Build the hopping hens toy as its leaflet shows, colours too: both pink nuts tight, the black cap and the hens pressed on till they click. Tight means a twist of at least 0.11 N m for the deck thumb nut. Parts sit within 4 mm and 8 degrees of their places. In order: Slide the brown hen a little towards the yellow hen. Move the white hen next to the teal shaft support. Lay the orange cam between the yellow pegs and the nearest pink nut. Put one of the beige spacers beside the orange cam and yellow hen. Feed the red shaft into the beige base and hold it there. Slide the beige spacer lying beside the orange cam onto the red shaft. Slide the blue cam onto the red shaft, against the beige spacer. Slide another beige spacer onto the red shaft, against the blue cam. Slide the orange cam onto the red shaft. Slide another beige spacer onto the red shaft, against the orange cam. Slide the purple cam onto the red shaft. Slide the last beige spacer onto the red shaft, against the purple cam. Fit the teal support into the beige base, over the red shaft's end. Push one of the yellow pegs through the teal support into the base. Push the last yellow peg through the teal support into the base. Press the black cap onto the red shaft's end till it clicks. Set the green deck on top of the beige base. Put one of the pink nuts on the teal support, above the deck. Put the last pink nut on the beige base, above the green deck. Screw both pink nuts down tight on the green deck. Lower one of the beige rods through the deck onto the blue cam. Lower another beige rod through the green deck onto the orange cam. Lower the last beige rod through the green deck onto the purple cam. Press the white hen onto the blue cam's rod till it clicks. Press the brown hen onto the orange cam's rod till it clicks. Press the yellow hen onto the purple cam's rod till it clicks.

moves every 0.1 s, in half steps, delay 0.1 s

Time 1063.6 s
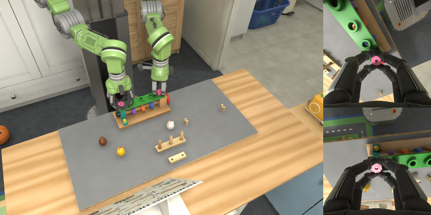C549 R465689421500600500596500528000t519493645i518505645m482506645r482495646e413635478 L504689441500600500523500597000t519503646i518492646m482494645r482506646e492640516

R499498502500610500500 L497498501500610500500
R498498504500608500500 L497498501500608500500
R499498502500608500500 L499498502500608500500
R499498502500608500500 L498498504500610500500
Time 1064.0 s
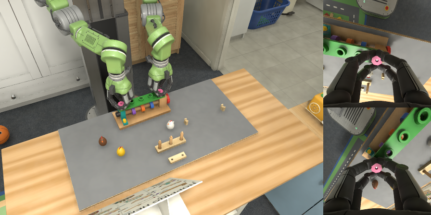C549 R465689421499600500588501452000t519493645i518505645m482506645r482495646e413631478 L504689441500600500585500553000t519503646i518492647m482495646r482507646e492643515

R499498502500610500500 L499498502500610500500
R499498502498610499500 L497498501500610500500
R501498503498610499500 L499498502500608500500
R501498503500608500500e500490500 L499498502500608500500e502520492
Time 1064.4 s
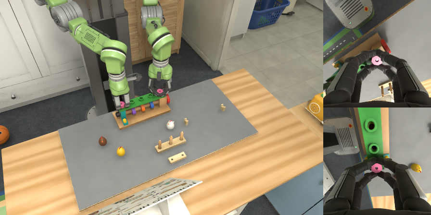C549 R465689421500600500527500404000t519493645i518505645m482506645r482495646e413627478 L503689441500600500597500477000t519503646i518492647m482495646r482507646e492646515

R501498503500608500500 L499498502500608500500
R501498503500604500500 L499498502500606500500
R501498503498594499500 L499498502500596500500e501500498
R499498502498564499500 L499498502500564500500
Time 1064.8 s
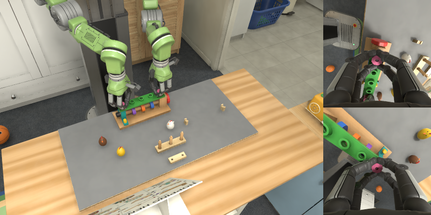C549 R465689421500600500454500411000t519493645i518505645m482506645r482495646e413625478 L503689441500600500554500416000t519503646i518492647m482495646r482507646e493650514

R498498504500532500500 L499498502498530499500
Lt499493497i500512495m500509496r500489496
L499498502500502500500t499494498i500510496m500507497r500491497
Lt499494497
